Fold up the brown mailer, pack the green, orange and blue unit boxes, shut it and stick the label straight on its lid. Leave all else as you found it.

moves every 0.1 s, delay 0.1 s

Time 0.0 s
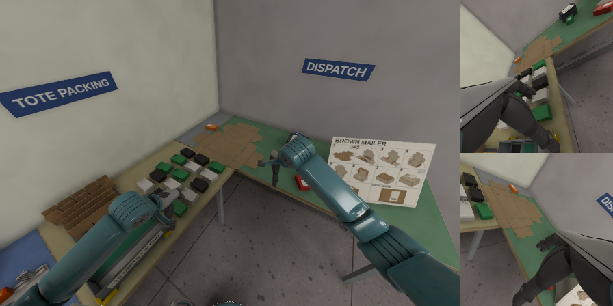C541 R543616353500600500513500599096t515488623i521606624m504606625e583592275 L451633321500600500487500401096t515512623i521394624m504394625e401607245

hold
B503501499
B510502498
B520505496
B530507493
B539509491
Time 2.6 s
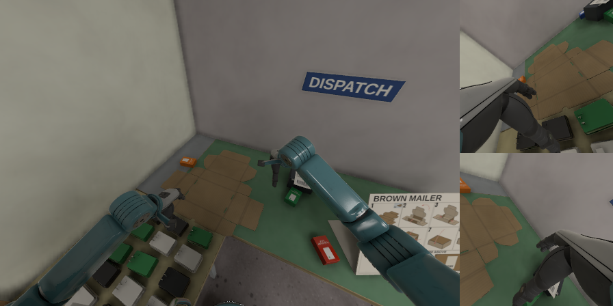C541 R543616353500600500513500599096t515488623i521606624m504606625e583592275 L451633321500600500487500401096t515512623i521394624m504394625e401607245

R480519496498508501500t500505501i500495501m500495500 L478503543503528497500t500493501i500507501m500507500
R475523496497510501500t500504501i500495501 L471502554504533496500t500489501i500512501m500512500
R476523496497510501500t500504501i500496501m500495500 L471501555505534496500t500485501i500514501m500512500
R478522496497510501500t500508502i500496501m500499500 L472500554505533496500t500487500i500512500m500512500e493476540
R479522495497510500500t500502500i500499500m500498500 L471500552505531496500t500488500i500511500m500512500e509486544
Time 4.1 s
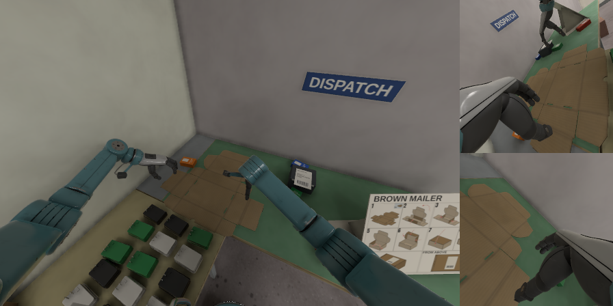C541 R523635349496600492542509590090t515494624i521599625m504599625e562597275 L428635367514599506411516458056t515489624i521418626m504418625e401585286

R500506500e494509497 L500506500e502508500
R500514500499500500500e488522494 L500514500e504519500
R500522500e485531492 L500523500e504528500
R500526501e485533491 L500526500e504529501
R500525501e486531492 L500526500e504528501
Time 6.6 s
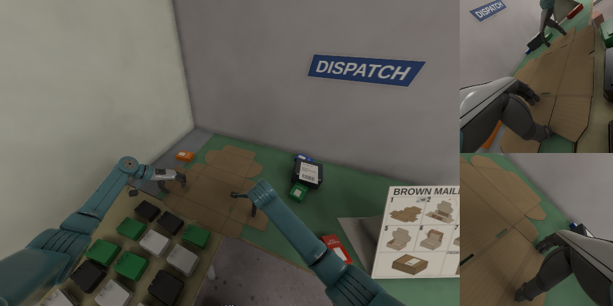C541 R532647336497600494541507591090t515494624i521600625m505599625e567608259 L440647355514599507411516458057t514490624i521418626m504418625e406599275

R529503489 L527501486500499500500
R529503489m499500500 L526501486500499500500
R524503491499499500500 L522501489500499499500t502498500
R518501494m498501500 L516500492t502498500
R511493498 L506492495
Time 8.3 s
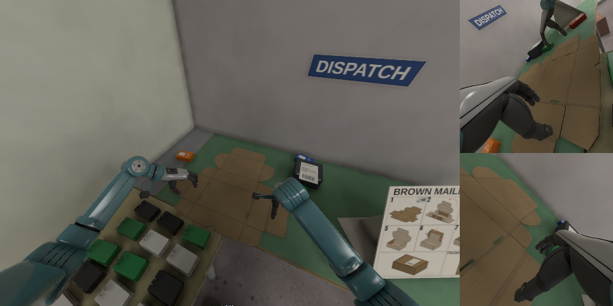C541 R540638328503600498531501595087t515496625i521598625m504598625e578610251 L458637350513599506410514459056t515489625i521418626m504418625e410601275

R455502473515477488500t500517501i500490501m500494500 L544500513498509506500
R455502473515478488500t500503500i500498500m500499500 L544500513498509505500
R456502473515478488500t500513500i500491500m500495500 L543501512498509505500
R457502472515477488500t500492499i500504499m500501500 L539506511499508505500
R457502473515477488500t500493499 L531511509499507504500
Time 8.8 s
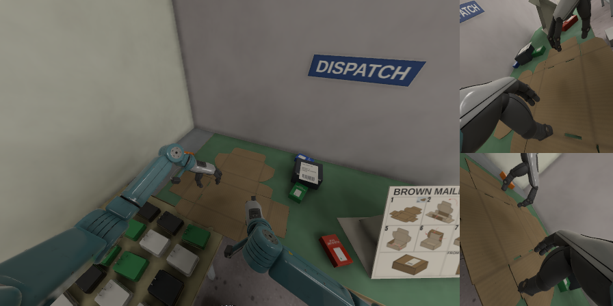C541 R517638315519593532486471595068t515508625i521589626m504593625e576613243 L481638357503600500403503475056t515489625i521418626m504418625e429595291

R457503474515478489500e495502498 L518516505
R466503480511483491500 L506518502
R483502491505491496500 L500513500
hold
R501500500500500500500
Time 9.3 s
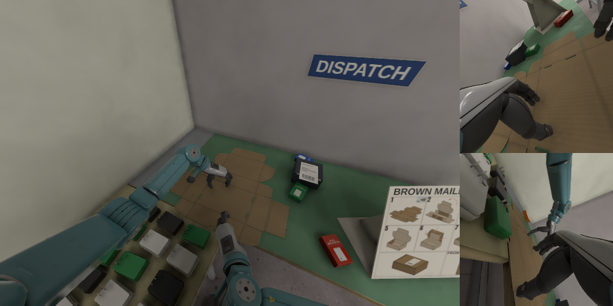C541 R501639306520581555455458579080t515499624i521594625m504594625e574614243 L488645359500600500402500480056t515489625i521418626m504418625e435593293

L500500500
R500500500
R499502501 L500501500
R494509502500498499500 L500505501
R488516503501496498500 L500509501
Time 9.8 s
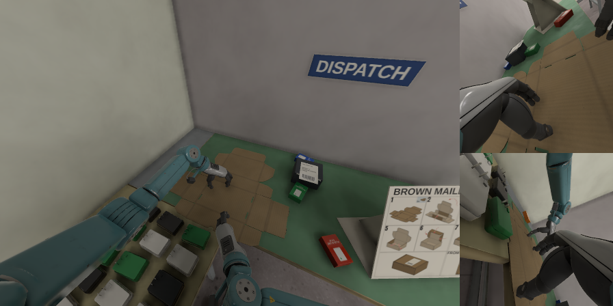C541 R500640306520581555455458579080t515499624i521594625m504594625e573614243 L488645359500600500402500479056t515489625i521418626m504418625e435594293

R485519504501495498500 L500509501
R485519505501495499500 L500508500
R489517511501496499500 L500509500i500499500
R495512517500498500500 L500511500
R501496516498501506500 L499512499
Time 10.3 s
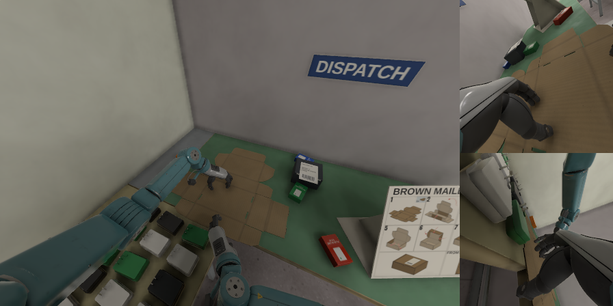C541 R494649311518580558448458574080t515499624i521594625m504594625e568614246 L488648360500600500402500479056t516490625i521419625m504418625e436593294

R506481511495504512500e509497506 Li500497500
R509474510494505516500 Lt499497500
R511474512494506518500 L498512499i499496500
R513477514493507519500t497502500 Lt498497500
R513480515493507520500t497505501 Lt497497500
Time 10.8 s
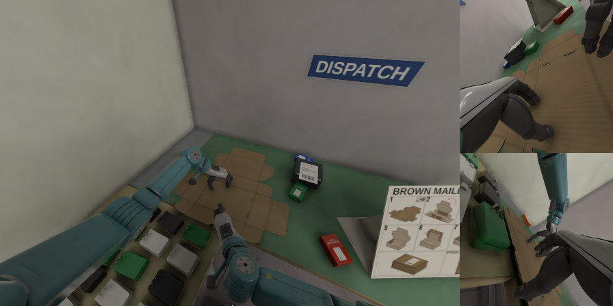C541 R497639316501587549466454582083t517496624i521594625m504594625e574613247 L488648360500600500402500479056t517489624i521418625m504418625e436593294

R514485516493507520500t499502500 Li500497500
R515487518493507520500e514496501
R517490520493507520500 Lt496497500
R517493522493507521500 Li500497500
R517497522492507521500
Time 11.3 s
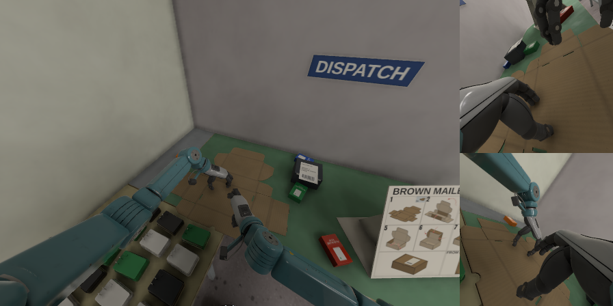C541 R504631325473588539494458591080t515500624i521594625m504594625e581611247 L488648360500600500402500479057t517489624i521418625m504417625e436593294

R518501523493507520500 Lt495497500
R518504524493507519500 Lm500500501
R517508525493506519500
R516512524494506517500
R515514521495506515500e503498502 Lt495496500
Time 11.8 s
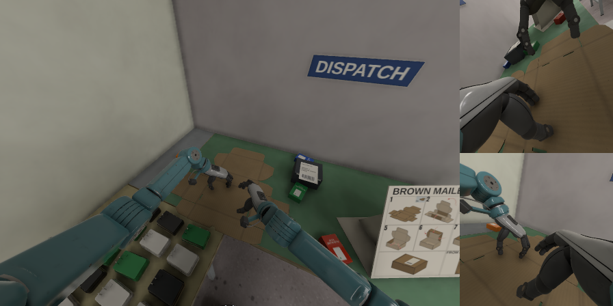C541 R512633337446578532518474595080t515499624i521594625m504594625e585610247 L488648360500600500402500479058t516489624i521416625m504418625e436593294

R509510513497504509500 Lt494496500i501500501
R503504506499501503500
Li501501500m501500501
Lt497497500i500499500
Lt499495500i500503500m500502500
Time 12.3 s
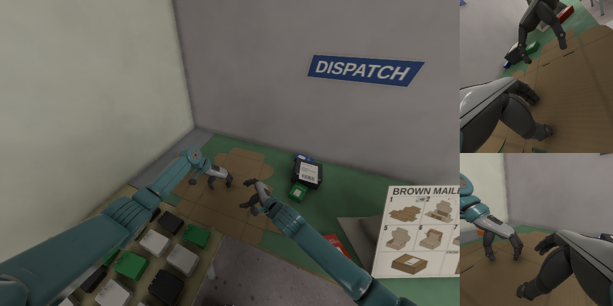C541 R515636341439573532525480595080t515499624i521594625m504594625e586609248 L488648360500600500402500479057t515489625i521416626m504418625e436593294

R500501501 Lt500491499i500505499m500503499
R500502501 Lt500490499
Li500505500
Lt500493500
Lt500496500i500503500m500499500
Lt500498500
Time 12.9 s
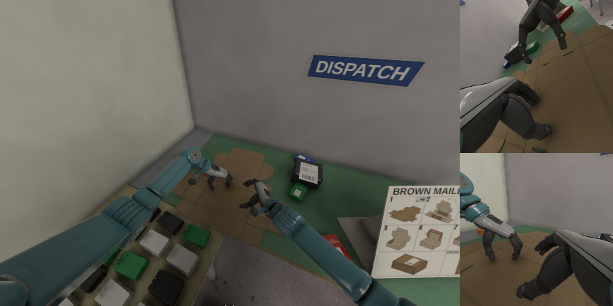C541 R515636341439573532525480595080t515499624i521594625m504594625e586609247 L488648360500600500402500479053t516487624i521418625m504420624e436593294

Li500501500m500498501
R502492495t500507500i500494500m500494500 Lt500499500
R506475483500501501500t500513500i500489500m500489500
R514473472501503504500t500513500i500488500m500488500 Lt499500500
R523486464501507508500t500512500i500488500m500488500
R530498461501510512500t500511500i500488500m500488500
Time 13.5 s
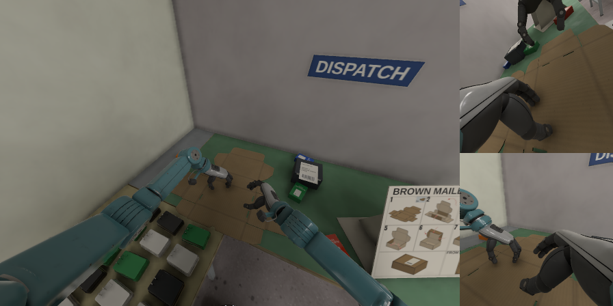C541 R521627330437569536531480593054t515513624i521581625m504582625e592610236 L488648360500600500402501479054t516488624i521419625m504420625e437593294

R533503460502510513500t500502500i500498500m500499500e514499436
R532508461502510513500t501515498i500490499m500495499e509495435 Li500499500
R530514462502509512500t500501500i500496500m500496500
R524525469501507508500t500503500m500495500
R516537479500504504500t500505499i500496499
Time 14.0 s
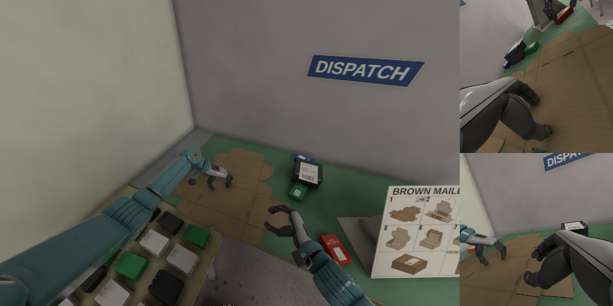C541 R537632310431553549550486586035t515522624i521571625m504573625e594608203 L488648360500600501402501479054t516488624i521418625m504420625e437593294

R508535489t501520495i500487497m500494498
R503520495500500500500t500499501i500501500m500499500
R501508500
hold
hold
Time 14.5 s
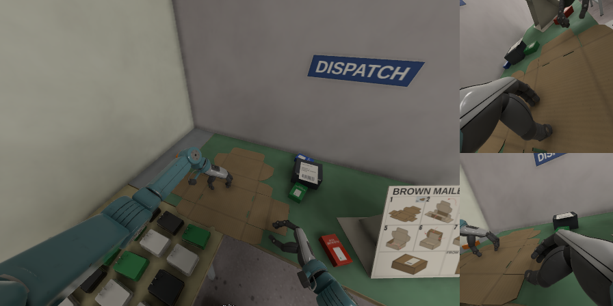C541 R539642307431552550551486585032t515524625i521571625m504571625e589608198 L488648360500600501402500479054t516488624i521418625m504420625e437593294

Rt500498500
hold
R495498500502498494500t500495500i500505500m500505500
R486495497505495483500t500489500i500511500m500511500
R479493496507493475500t500485500i500515500m500515500
R477492496508492473500t500482500i500517500m500517500e498503506
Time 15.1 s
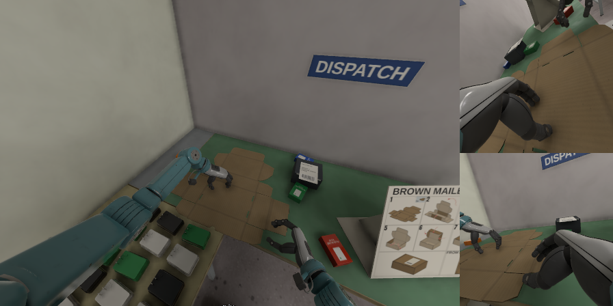C541 R535641306438561549543474586048t515516625i521579625m504579625e588609198 L488648360500600501402500479054t516488624i521418625m504420625e436593294

R477492496508492473500t500486500i500513500m500513500
R477494496508492473500
R475496497507491473500
R472499499507491473500
R470503502508492473500
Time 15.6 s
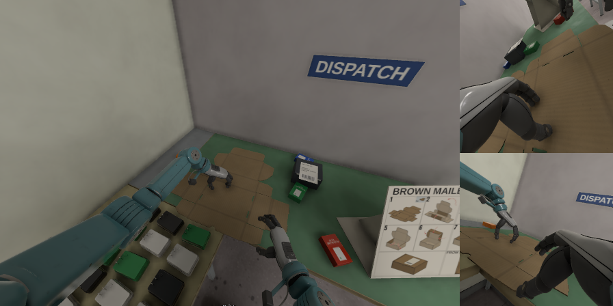C541 R524638304466578552509447584080t515499625i521594625m504594625e584612203 L488648360500600501402500479054t516488624i521418625m504419625e437593294

R468507504508492473500
R467509504508491473500e480510520
R467509505508491473500e480509521
R468511506507492475500e477507519
R469513507505494480500e475505517
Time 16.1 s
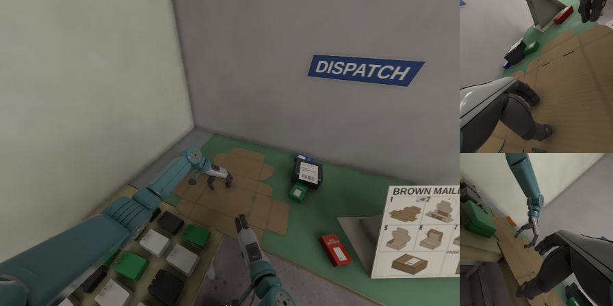C541 R507641306498578562468440573080t515499625i521594625m504594625e572617213 L488648360500600501402500479054t516488624i521418625m504420625e436593294

R473514508503496487500e478504515
R480515509501498494500
R486512512
R491507517
R495504516
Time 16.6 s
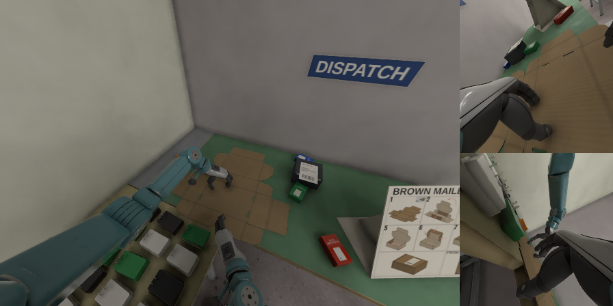C541 R496648311508575566454444569080t515499625i521594625m504594625e562619220 L488648360500600501402500479054t516488624i521418625m504419625e437593294

R498502509
R500501503
hold
hold
R500498502
R499495503500501501500
